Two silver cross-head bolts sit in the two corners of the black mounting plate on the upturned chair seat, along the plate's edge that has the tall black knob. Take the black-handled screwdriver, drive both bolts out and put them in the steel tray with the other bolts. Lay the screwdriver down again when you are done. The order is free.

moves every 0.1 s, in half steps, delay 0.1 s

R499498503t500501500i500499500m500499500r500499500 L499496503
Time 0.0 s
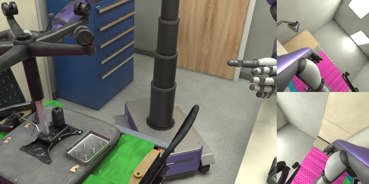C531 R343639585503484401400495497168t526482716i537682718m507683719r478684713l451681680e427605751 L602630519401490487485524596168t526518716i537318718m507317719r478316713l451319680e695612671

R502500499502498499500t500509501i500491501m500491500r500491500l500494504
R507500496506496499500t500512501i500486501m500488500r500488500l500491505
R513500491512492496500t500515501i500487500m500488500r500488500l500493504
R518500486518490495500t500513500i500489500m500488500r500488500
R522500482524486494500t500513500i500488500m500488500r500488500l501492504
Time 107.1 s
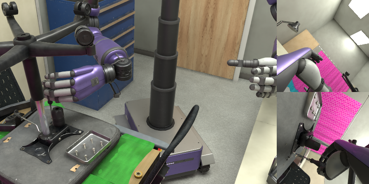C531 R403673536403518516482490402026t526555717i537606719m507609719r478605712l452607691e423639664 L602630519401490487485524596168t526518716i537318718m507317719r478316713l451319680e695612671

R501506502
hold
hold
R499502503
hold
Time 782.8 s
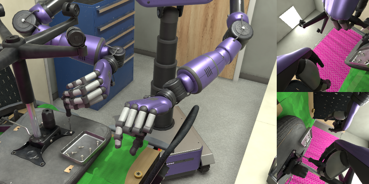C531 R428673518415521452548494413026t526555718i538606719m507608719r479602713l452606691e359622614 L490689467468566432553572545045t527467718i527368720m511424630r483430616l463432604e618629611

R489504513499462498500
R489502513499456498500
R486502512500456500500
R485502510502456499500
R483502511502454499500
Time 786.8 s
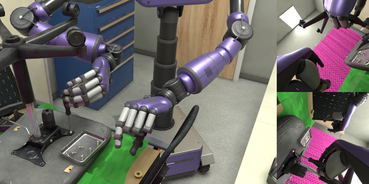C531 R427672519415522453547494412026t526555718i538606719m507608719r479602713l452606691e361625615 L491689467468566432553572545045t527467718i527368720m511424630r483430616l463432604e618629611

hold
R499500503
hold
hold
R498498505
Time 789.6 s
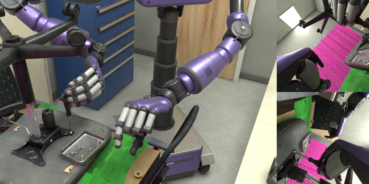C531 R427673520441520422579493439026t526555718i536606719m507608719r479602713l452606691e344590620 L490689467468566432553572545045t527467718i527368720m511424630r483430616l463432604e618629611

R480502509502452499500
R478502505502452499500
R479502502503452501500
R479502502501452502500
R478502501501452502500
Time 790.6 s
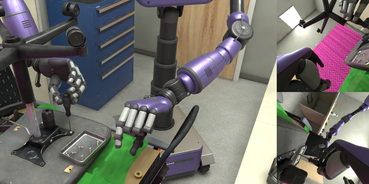C531 R424673520530520407595493529026t526555718i537606719m507608719r479602713l452606691e343547619 L490689468468566432553572545045t527467718i527368720m511424630r483430616l463432604e618629611

R486502491499466503500
R490498494499478503500
R495490498501492502500
R501486502501504502500
R506484503498516501500
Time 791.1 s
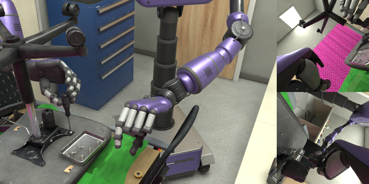C531 R423672519548521415588493547026t526555718i537607719m507608719r479602713l452606691e343548618 L490689467468566432553572545045t527467718i527368720m511424630r483430616l463432604e618629611

R510490506498528501500
R512494510500540500500
R516496512500546500500
R518496513499548498500
R519496510499548498500
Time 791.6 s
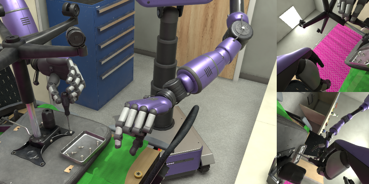C531 R424671519512521403599494511026t526555718i537607719m507608719r479602713l452606691e343544620 L490689467468566432553572545045t527467718i527368720m511424630r483430616l463432604e618629611

R518498508499546498500
R519496506499546498500
R521498505499546498500
R520496503499546498500
R519498501499544498500
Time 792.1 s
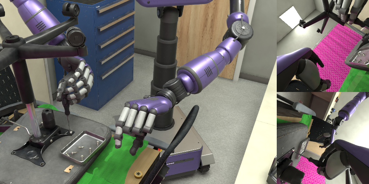C531 R425671520466522408593494464026t526555718i537607719m507608719r479602713l452606691e341561621 L490689467468566432553572545045t527467718i527368720m511424630r483430616l463432604e618629611

R517496498497542499500
R517498498497542499500
R514498497497540499500
R513498495497540499500
R512496493497538499500
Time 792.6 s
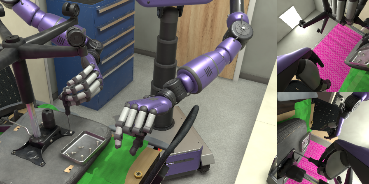C531 R426671520433522429571494430026t526555718i537607719m507608719r479602713l452606691e346597620 L490689467468566432553572545045t527467718i527368720m511424630r483430616l463432604e618629611

R512496493498538501500
R511498494498538501500
R509502495497532499500t501528491
R506502499497518499500
R501502502
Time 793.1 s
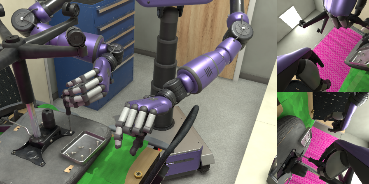C531 R427672519414522453547494412026t526555718i537607719m507608719r479602713l452606691e361626616 L490689467468566432553572545045t527467718i527368720m511424630r483430616l463432604e618629611

hold
R499500503
hold
hold
R498498501
R498500501
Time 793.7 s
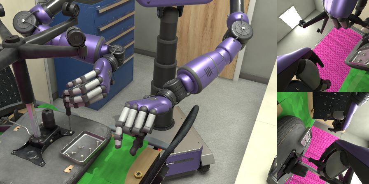C531 R427672519415522452548494412026t526555718i537607719m507608719r479602713l452606691e360625616 L490689467468566432553572545045t527467718i527368720m511424630r483430616l463432604e618629611

R500502500
R501504502
R499502503
R499500503
hold
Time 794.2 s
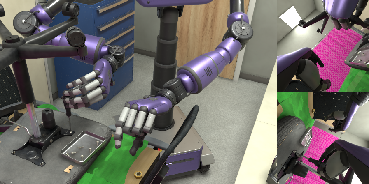C531 R427673519415522452547494412026t526555718i537607719m507608719r479602713l452606691e361626616 L490689467468566432553572545045t527467718i527368720m511424630r483430616l463432604e618629611

hold
R497502506500488500500
R494504510498474501500
R490502512498462501500
R486502512500458500500
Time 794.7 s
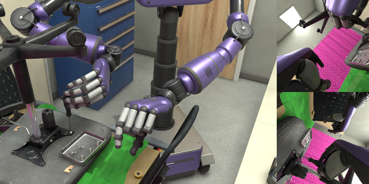C531 R427673519421521442558493419026t525555718i536606719m507608719r479602713l452606691e353614619 L490689467468566432553572545045t527467718i527368720m511424630r483430616l463432604e618629611

R485502510502456499500
R485502510502456499500
R483502511502456499500
R482502509502454499500
R481502508503452501500
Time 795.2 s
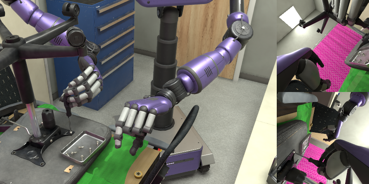C531 R427673520452520415586493450026t525555718i536606719m507608719r479602713l452606691e341575621 L490689467468566432553572545045t527467718i527368720m511424630r483430616l463432604e618629611

R480500504501452502500
R477500503501452502500
R479502502503454501500
R479502500503454501500
R480502497501456502500t504527491i499483494
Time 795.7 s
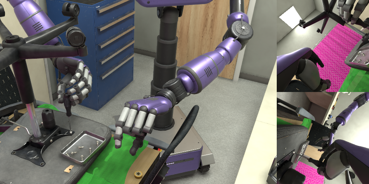C531 R426673520496521402600492495026t525555718i537606719m507609719r479602713l452606691e342550620 L490689467468566432553572545045t527467718i527368720m511424630r483430616l463432604e618629611

R479502495499456503500
R481502494499456503500
R483500493501456502500
R486502494501462502500
R488500495501472502500
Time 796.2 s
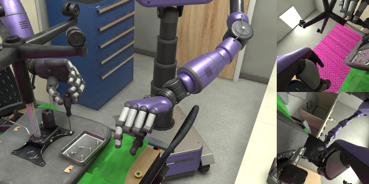C531 R424673520539520410592493539026t525555717i536606719m507608719r479602713l452606691e343548618 L490689468468566432553572545045t527467718i527368720m511424630r483430616l463432604e618629611

R494492497501488502500
R500486500
R505484504499514503500
R506488508498524501500
R511492508497536499500
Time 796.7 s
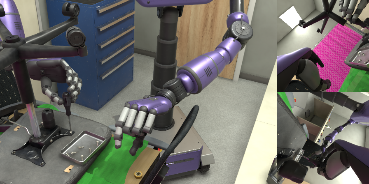C531 R424671519543521412590494543026t526555717i536607719m507608719r479602713l452606691e344545618 L490689467468566432553572545045t527467718i527368720m511424630r483430616l463432604e618629611

R514496509499546498500
R517498511500548500500
R517496511500548500500
R516496509499546498500e486550516
R517498507501544497500
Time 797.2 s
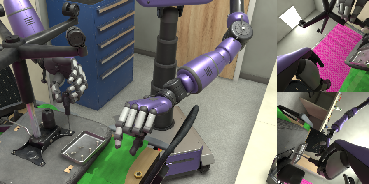C531 R424671519500521402600495499026t526555717i536607719m507608719r479602713l452606691e342547622 L490689467468566432553572545045t527467718i527368720m511424630r483430616l463432604e618629611

R519498506499544498500
R520498503499546498500
R519498501499546498500
R515498499499544498500
R514498497497542499500
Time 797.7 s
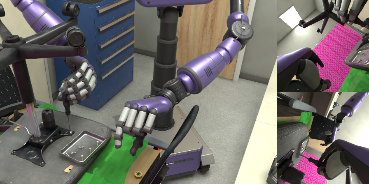C531 R426671520457522412589494455026t526555717i536607719m507608719r479602713l452606691e341572621 L490689467468566432553572545045t527467718i527368720m511424630r483430616l463432604e618629611

R514498497497542499500
R513496495497542499500
R512496493498542501500
R512498493498542501500
R512500493497540499500
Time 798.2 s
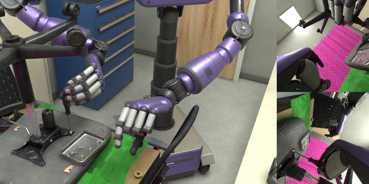C531 R426671519426522436564495423026t526555717i536607719m507608719r479602713l452606691e352609616 L490689467468566432553572545045t527467718i527368720m511424630r483430616l463432604e618629611

R509502495497534499500e572612466
R506502499498518501500
R503502501
hold
hold
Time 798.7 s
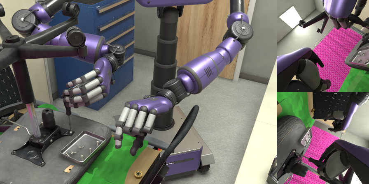C531 R427672519415522453547494412026t526555717i536607719m507608719r479602713l452606691e360623612 L490689467468566432553572545045t527467718i527368720m511424630r483430616l463432604e618629611

hold
hold
R499502503
R501506502
Rt502527492m501490495
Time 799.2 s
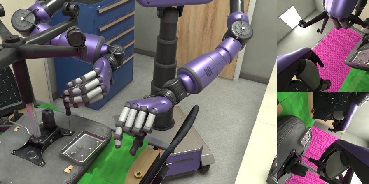C531 R427673519415521452548494412026t526555717i536607719m507608719r479602713l452606691e360623613 L490689467468566432553572545045t527467718i527368720m511424630r483430616l463432604e618629611

hold
hold
hold
hold
R496502505498488501500
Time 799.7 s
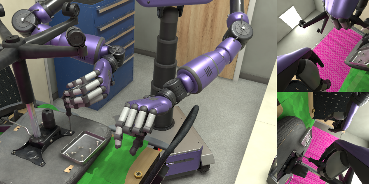C531 R427673519415522452548494412026t526555717i536607719m507608718r479602713l452606691e360623613 L490689467468566432553572545045t527467718i527368720m511424630r483430616l463432604e618629611

R493504508498474501500
R489504513500464500500
R487502514502458499500
R486502512500456500500
R483502511500454500500
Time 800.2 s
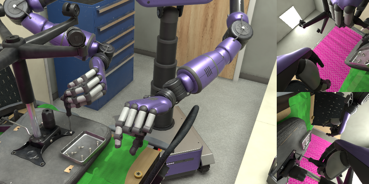C531 R427673519432521430570494429026t526555717i536606719m507608718r479602713l452606691e346597619 L490689467469566432553572545045t527467718i527368720m511424630r483430616l463432604e618629611

R482502509502454499500
R481502508502452499500
R480502506503450501500
R479502507503450501500
R478502505503452501500
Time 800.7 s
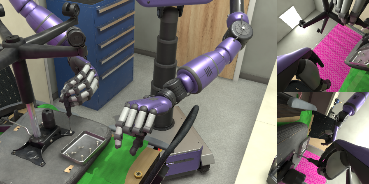C531 R427673520470520407595493468026t525555717i536606719m507608719r479602713l452606691e341561622 L490689467468566432553572545045t527467718i527368720m511424630r483430616l463432604e618629611

R476502502501452502500
R477502499501452502500
R478502498501454502500e506476490
R481502494501456502500e506494486
R483502493501456502500
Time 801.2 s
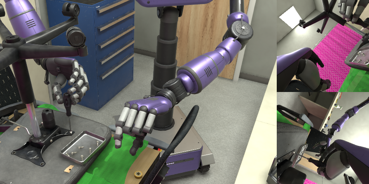C531 R425673521517521404599493516026t525555717i536606719m507608718r479602713l452606691e343547620 L490689468468566432553572545045t527467718i527368720m511424630r483430616l463432604e618629611

R482502492501458502500
R485502492499464503500
R491500496499476503500
R496492497
R500486500500506500500
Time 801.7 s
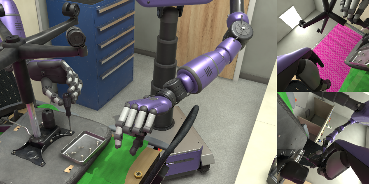C531 R424673520549521415587493548026t526555717i536606719m507608718r479602713l452606691e343549619 L490689467468566432553572545045t527467718i527368720m511424630r483430616l463432604e618629611

R505484504500516500500
R509488509498526501500
R514492509498538501500
R517496511499546498500
R517498511499550498500
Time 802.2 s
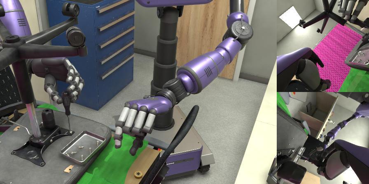C531 R424671519527521406596494526026t526555718i536606719m507608718r479602713l452606691e343544621 L490689467468566432553572545045t527467718i527368720m511424630r483430616l463432604e618629611

R516498509500548500500
R518496508500546500500
R520496508499546498500
R519498506499546498500
R517498502499546498500
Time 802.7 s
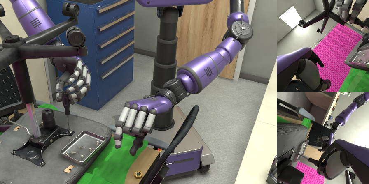C531 R425671520479522405597494478026t526555718i536606719m507608718r479602713l452606691e341556622 L490689467468566432553572545045t527467718i527368720m511424630r483430616l463432604e618629611

R516496500499544498500
R517498498497542499500
R516498496497542499500
R513498495497542499500
R513496495497542499500
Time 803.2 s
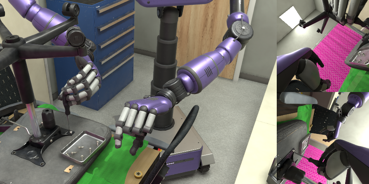C531 R426671520441522422579495439026t526555718i536606719m507608718r479602713l452606691e344589619 L490689468468566432553572545045t527467718i527368720m511424630r483430616l463432604e618629611

R512496493497540499500
R511498494497540499500
R510500493496538502500
R509502495496530502500
R506504499498514501500
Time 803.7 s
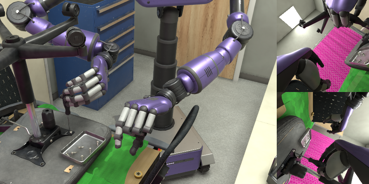C531 R427672519417522449551495414026t526555718i536606719m507608718r479602713l452606691e359623614 L490689467468566432553572545045t527467718i527368720m511424630r483430616l463432604e618629611

R501500502t504527492m500490497
hold
hold
hold
hold
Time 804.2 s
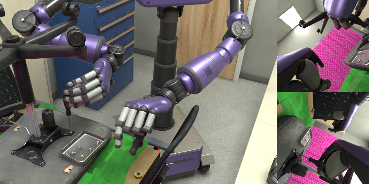C531 R427672519415521452548494412026t527555718i536607719m507607719r479602713l452606691e360624614 L490689467469566432553572545045t527467718i527368720m511424630r483430616l463432604e618629611

R502500504
R502504504
R499506503
hold
hold
